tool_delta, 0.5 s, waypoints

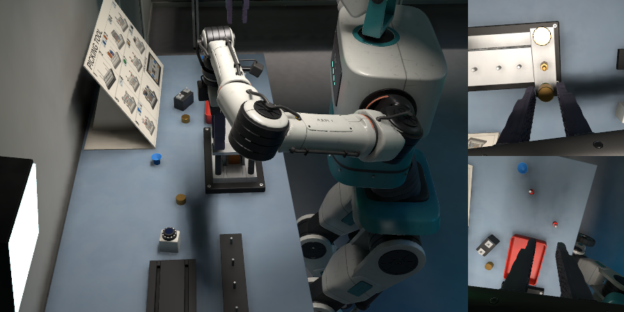R 20 752 1481, 0 100 0, 99 0 12, 32. L -24 834 1027, 0 100 -1, 14 -1 -99, 34. Base. Camera 981, 1 65 76, 100 -2 0

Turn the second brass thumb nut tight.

R500500500 L500500500500500440466 B500500500
